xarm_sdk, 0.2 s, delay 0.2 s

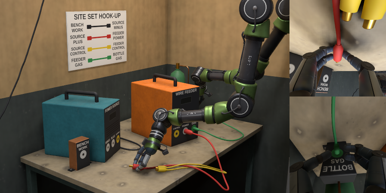R 652 -356 87, 21 3 -98, -2 100 3, 27, tips 0 -23 130, 12 22 130, -12 22 130. L 484 435 22, 44 26 -86, -67 74 -12, 18, tips 0 18 145, 12 -17 147, -12 -17 146. Base. Camera -478 1659 712, 59 -77 -24, -80 -60 0
right.set_servo_cartesian([651.6, -355.8, 87.1, 178.4, 12.1, -179.1])
right.set_gripper_position(183)
right.move_thumb(0.0, -22.5, 129.7)
right.move_index(11.5, 21.8, 130.3)
right.move_middle(-11.5, 21.8, 130.4)
left.set_servo_cartesian([484.3, 435.1, 21.5, -172.1, 30.0, -133.9])
left.set_gripper_position(122)
left.move_thumb(0.0, 18.4, 145.1)
left.move_index(11.5, -16.7, 147.2)
left.move_middle(-11.5, -16.9, 146.3)
base.move(0.0, 0.0, 0.0)

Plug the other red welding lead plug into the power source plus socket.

right.set_servo_cartesian([651.4, -355.4, 87.3, 178.4, 12.1, -179.1])
right.set_gripper_position(184)
right.move_thumb(0.0, -22.4, 129.0)
right.move_index(11.5, 21.9, 130.2)
right.move_middle(-11.5, 22.6, 130.8)
left.set_servo_cartesian([483.6, 435.9, 53.2, -172.3, 30.1, -134.0])
left.set_gripper_position(14)
left.move_thumb(0.0, -2.4, 135.0)
left.move_index(11.5, 1.4, 139.1)
left.move_middle(-11.5, 0.2, 139.2)
base.move(0.1, 0.0, 0.0)
